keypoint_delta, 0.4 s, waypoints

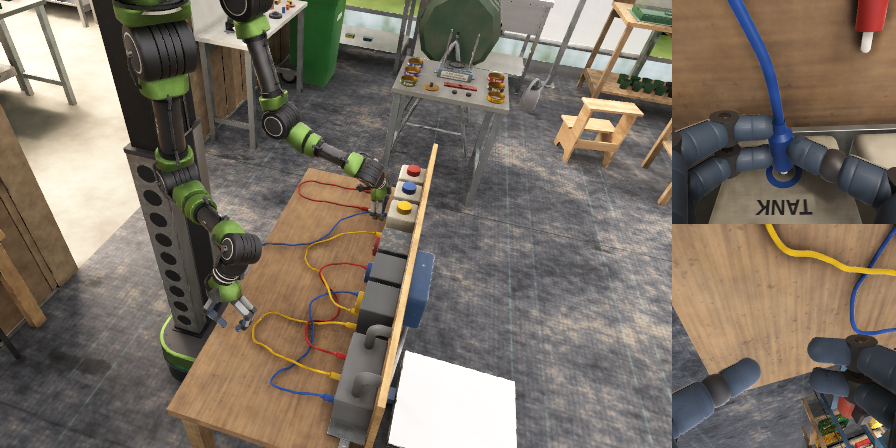R -189 956 647, 18 92 -34, 94 -27 -22, 30, tips 0 -24 130, 12 23 131, -12 24 131. L 248 1032 1208, 20 98 -9, 41 0 91, 6, tips 0 10 126, 12 -14 131, -12 -13 131. Base. Camera 1895, 5 67 74, 100 -8 0

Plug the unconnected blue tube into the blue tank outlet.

R501500500t500500500i500500500m500501500 L513497496499501494504501505t500483488i500517489m500518488 B500500500
